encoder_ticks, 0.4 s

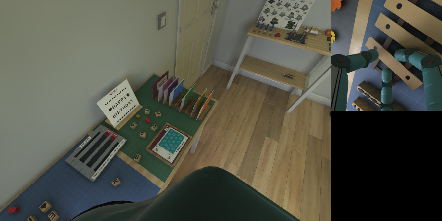R joints -44 15 82 52 -49 123, 376 441 22, 5 46 -89, -9 -88 -46, 32, tips 0 -24 152, 21 12 152, -21 12 152. Torso joints 730. Base. Head -52 52. Camera 77 -59 768, 39 -49 -78, -78 -62 0
1543,2224,2980,2634,1494,3446,32,0,-24,152,21,12,152,-21,12,152,730,0,0,2048,1462,2636

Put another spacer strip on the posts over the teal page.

1543,2224,2979,2635,1494,3445,22,0,-21,151,16,10,152,-17,10,152,730,0,0,2048,1462,2636
